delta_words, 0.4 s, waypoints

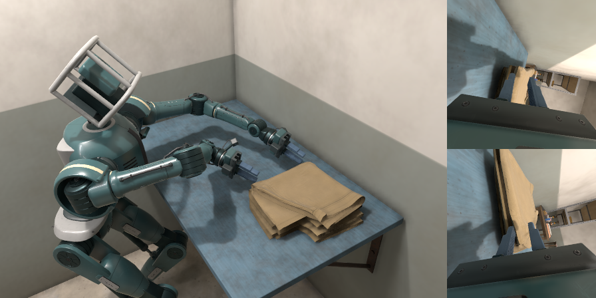R 68 833 1064, 84 28 -46, 16 -95 -28, 28. L 250 836 1169, 74 31 -60, 17 -94 -29, 28. Base. Camera 917, -3 56 83, 100 5 0

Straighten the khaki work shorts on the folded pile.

R left 8 up 10 away 14 tipaway 8 tipleft 4 L left 8 up 10 away 14 tipaway 8 tipleft 4 B500500500
